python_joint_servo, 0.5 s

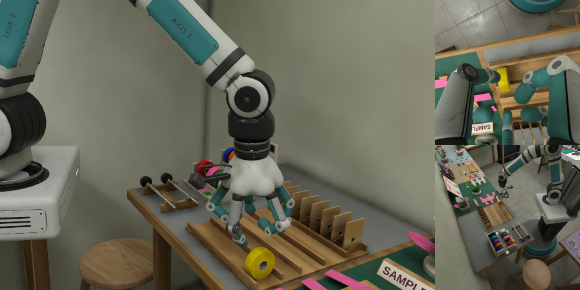R joints 21 15 118 5 44 -70, 501 -154 89, 8 3 -100, 70 71 8, 59, tips 0 -31 144, 25 -8 109, 16 22 109, -32 44 147, -26 -9 108. Torso joints 593. Base. Camera 300 -808 448, 19 94 -28, 98 -18 4
arm.servo_j([0.369, 0.255, 2.061, 0.085, 0.763, -1.222])
arm.gripper.move(0.059)
arm.move_thumb(0.000, -0.031, 0.144)
arm.move_index(0.025, -0.008, 0.109)
arm.move_middle(0.016, 0.022, 0.109)
arm.move_ring(-0.032, 0.044, 0.147)
arm.move_little(-0.026, -0.009, 0.108)
torso.move(0.593)
base.move(0.000, 0.000, 0.000)

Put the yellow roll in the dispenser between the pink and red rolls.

arm.servo_j([0.370, 0.338, 2.082, 0.096, 0.660, -1.237])
arm.move_thumb(0.000, -0.030, 0.144)
arm.move_ring(-0.032, 0.044, 0.146)
